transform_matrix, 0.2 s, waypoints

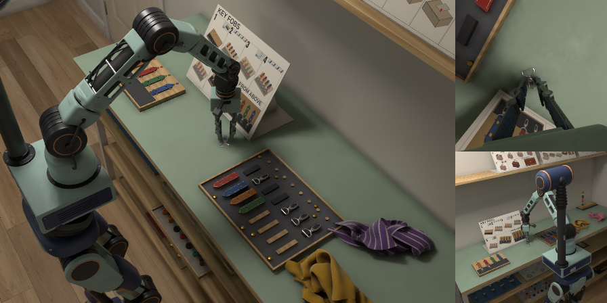R 548 15 877, -1 1 -100, -80 60 1, 26. Base. Camera -196 -1124 2211, 38 58 -72, 83 -55 0
matrix: -0.595 -0.804 -0.007 0.548 -0.804 0.595 0.005 0.015 0.000 0.009 -1.000 0.877; gripper: 0.026
base: 0.000 0.000 0.000

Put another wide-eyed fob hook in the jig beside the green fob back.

matrix: -0.595 -0.804 -0.006 0.548 -0.804 0.595 0.005 0.015 0.000 0.007 -1.000 0.872
